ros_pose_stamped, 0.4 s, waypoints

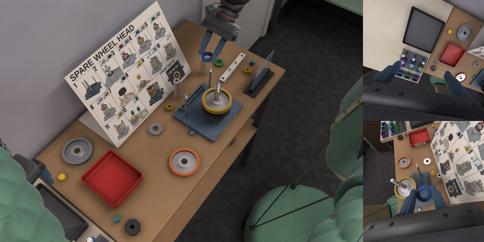R 601 -67 1068, 13 63 -77, 98 -19 0, 37. L 708 594 1185, 0 0 -100, 0 -100 0, 110. Camera 298 659 1903, 26 -47 -84, -88 -47 -1
right_pose: {position: {x: 0.6005, y: -0.0669, z: 1.0679}, orientation: {x: -0.725, y: -0.597, z: -0.265, w: 0.217}}
right_gripper: {position: 0.0374}
left_pose: {position: {x: 0.7082, y: 0.5943, z: 1.1853}, orientation: {x: 1.000, y: 0.000, z: -0.001, w: 0.001}}
left_gripper: {position: 0.1100}

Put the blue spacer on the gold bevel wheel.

right_pose: {position: {x: 0.5234, y: 0.0065, z: 1.0848}, orientation: {x: -0.666, y: -0.663, z: -0.243, w: 0.240}}
right_gripper: {position: 0.0277}
left_pose: {position: {x: 0.7085, y: 0.5938, z: 1.1856}, orientation: {x: 1.000, y: 0.000, z: -0.001, w: 0.000}}
